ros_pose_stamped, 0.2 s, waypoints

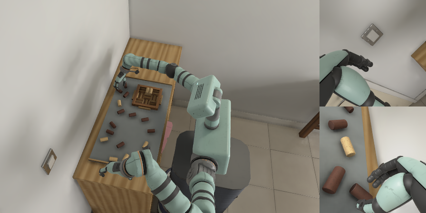R 621 -403 61, -3 -2 -100, 61 79 -4, 34, tips 13 16 105, 18 63 105, 3 63 105. L 404 353 455, 0 0 -100, -100 0 0, 81, tips 13 10 103, 18 -89 104, 3 -90 105. Base. Camera 242 696 1367, 6 -60 -80, -98 -18 7
right_pose: {position: {x: 0.6211, y: -0.4026, z: 0.0606}, orientation: {x: -0.323, y: -0.946, z: 0.015, w: 0.013}}
right_gripper: {position: 0.0340}
right_thumb: {thumb_x: 0.0129, thumb_y: 0.0161, thumb_z: 0.1046}
right_index: {index_x: 0.0181, index_y: 0.0627, index_z: 0.1054}
right_middle: {middle_x: 0.0034, middle_y: 0.0627, middle_z: 0.1050}
left_pose: {position: {x: 0.4045, y: 0.3529, z: 0.4549}, orientation: {x: -0.707, y: 0.708, z: 0.001, w: 0.002}}
left_gripper: {position: 0.0806}
left_thumb: {thumb_x: 0.0127, thumb_y: 0.0104, thumb_z: 0.1033}
left_index: {index_x: 0.0178, index_y: -0.0891, index_z: 0.1043}
left_middle: {middle_x: 0.0034, middle_y: -0.0895, middle_z: 0.1052}
base: {forward: 0.0000, left: 0.0000, turn_left: 0.000}

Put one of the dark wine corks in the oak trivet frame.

right_pose: {position: {x: 0.6350, y: -0.3995, z: 0.0515}, orientation: {x: -0.288, y: -0.958, z: 0.001, w: 0.003}}
right_gripper: {position: 0.0343}
right_thumb: {thumb_x: 0.0129, thumb_y: 0.0154, thumb_z: 0.1046}
right_index: {index_x: 0.0181, index_y: 0.0628, index_z: 0.1054}
left_pose: {position: {x: 0.4047, y: 0.3533, z: 0.4547}, orientation: {x: -0.707, y: 0.708, z: 0.000, w: 0.000}}
base: {forward: 0.0000, left: 0.0001, turn_left: 0.000}
